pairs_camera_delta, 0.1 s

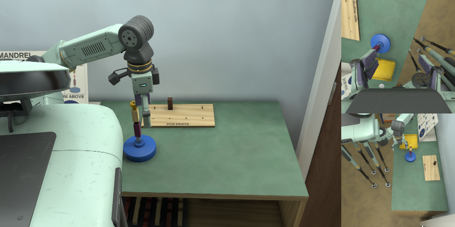R -74 -1 979, 4 80 60, 17 59 -79, 100. Base. Camera 830, -4 -79 -61

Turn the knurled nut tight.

done
